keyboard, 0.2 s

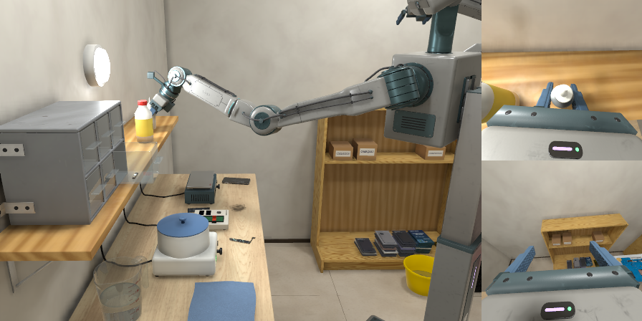R 792 -25 1964, 0 50 87, 100 -1 0, 110. L -351 328 1472, -65 76 8, 12 0 99, 33. Camera 1590, 0 32 95, 100 0 0

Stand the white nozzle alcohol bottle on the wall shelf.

L> a1 f1 x4
